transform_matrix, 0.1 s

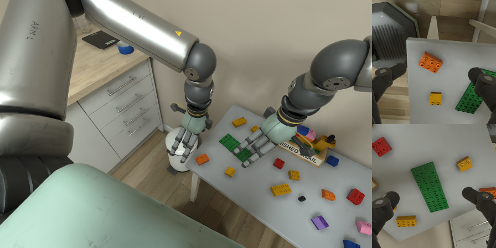R 457 -91 173, -1 1 -100, -78 63 1, 78, tips 0 -53 145, 23 103 129, 0 43 146, -23 103 129. L 422 136 127, -1 0 -100, 98 -21 -1, 77, tips 0 53 145, 23 -102 129, 0 -42 147, -23 -102 129. Base. Camera 123 32 625, 55 26 -80, 42 -91 0
right matrix: -0.628 -0.778 -0.006 0.457 -0.778 0.628 0.009 -0.091 -0.003 0.010 -1.000 0.173; gripper: 0.078; thumb: 0.000 -0.053 0.145; index: 0.023 0.103 0.129; middle: 0.000 0.043 0.146; ring: -0.023 0.103 0.129
left matrix: 0.209 0.978 -0.006 0.422 0.978 -0.209 -0.002 0.136 -0.003 -0.006 -1.000 0.127; gripper: 0.077; thumb: 0.000 0.053 0.145; index: 0.023 -0.102 0.129; middle: 0.000 -0.042 0.147; ring: -0.023 -0.102 0.129
base: 0.000 0.000 0.000

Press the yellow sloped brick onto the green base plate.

right matrix: -0.437 -0.900 -0.009 0.451 -0.900 0.437 0.007 -0.112 -0.002 0.011 -1.000 0.156; gripper: 0.064; thumb: 0.000 -0.044 0.145; middle: 0.000 0.038 0.146
left matrix: 0.209 0.978 -0.007 0.419 0.978 -0.209 -0.002 0.106 -0.003 -0.007 -1.000 0.117; gripper: 0.063; thumb: 0.000 0.044 0.145; index: 0.023 -0.103 0.129; middle: 0.000 -0.037 0.147; ring: -0.023 -0.103 0.129
